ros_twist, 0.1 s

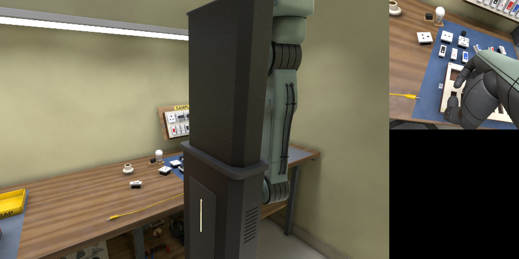R 91 327 134, -26 -14 -95, 26 94 -21, 9, tips 22 36 129, 23 77 131, 8 52 89, -13 48 79. Base. Camera -483 -431 551, 52 81 -26, 84 -54 0

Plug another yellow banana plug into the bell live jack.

twist: {linear: {x: 0.000, y: 0.000, z: 0.000}, angular: {x: 0.00, y: 0.00, z: 0.00}}
gripper: {position: 0.009}
thumb: {thumb_x: 0.000, thumb_y: 0.000, thumb_z: 0.000}
index: {index_x: 0.000, index_y: 0.000, index_z: 0.000}
middle: {middle_x: 0.000, middle_y: 0.000, middle_z: 0.000}
ring: {ring_x: 0.000, ring_y: 0.000, ring_z: 0.000}
cmd_vel: {linear: {x: -0.283, y: 0.000}, angular: {z: 0.03}}
